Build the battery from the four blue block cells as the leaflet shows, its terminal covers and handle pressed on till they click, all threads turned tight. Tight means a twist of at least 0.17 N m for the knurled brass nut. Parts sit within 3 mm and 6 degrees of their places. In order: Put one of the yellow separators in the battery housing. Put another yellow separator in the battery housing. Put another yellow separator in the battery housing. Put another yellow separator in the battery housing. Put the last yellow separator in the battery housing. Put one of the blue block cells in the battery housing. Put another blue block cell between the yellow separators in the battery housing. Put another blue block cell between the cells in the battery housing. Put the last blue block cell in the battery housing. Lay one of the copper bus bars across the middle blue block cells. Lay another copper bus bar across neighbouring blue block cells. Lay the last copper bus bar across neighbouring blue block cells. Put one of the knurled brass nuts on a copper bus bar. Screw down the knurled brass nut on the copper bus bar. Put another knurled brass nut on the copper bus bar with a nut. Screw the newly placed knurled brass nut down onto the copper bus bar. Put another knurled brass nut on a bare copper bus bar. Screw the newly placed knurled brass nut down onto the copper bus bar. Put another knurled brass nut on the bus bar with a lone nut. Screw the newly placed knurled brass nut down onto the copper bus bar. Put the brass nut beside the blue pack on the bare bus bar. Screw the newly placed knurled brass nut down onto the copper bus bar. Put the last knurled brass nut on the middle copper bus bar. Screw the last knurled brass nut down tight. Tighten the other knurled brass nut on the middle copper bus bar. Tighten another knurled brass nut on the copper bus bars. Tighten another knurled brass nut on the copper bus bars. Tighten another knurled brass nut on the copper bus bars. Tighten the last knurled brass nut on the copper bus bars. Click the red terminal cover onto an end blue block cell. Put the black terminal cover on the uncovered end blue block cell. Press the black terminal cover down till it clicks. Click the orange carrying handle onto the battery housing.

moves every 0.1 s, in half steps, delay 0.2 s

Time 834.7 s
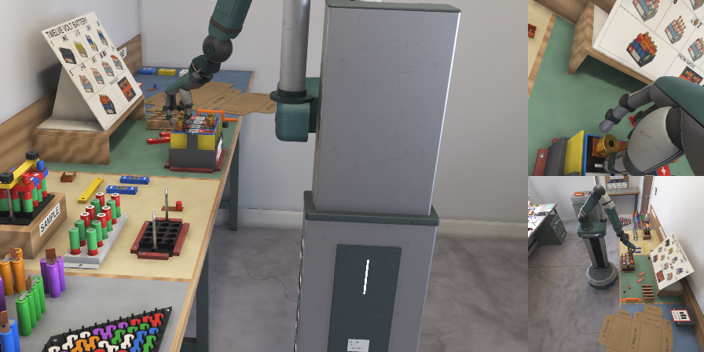C522 R448621644500600500416500554007t502531625i529562625m507544571e510491609

Rt511512499i493488497
Rt514514498i492485495
Rt515509499i494490496
hold
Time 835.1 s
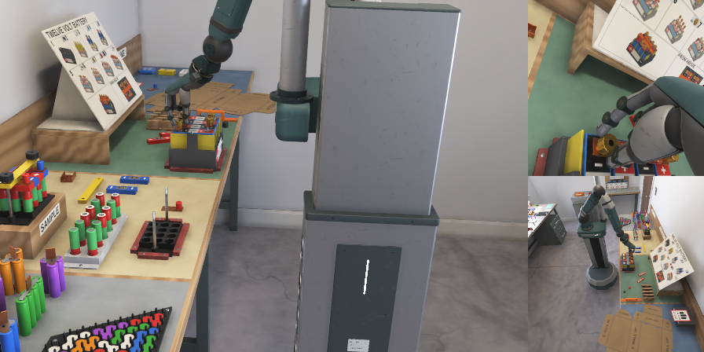C522 R448621644500600500416500554000t502537625i528554625m507544571e510491609

Ri495491496
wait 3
Rt515510498
Ri496491496
hold
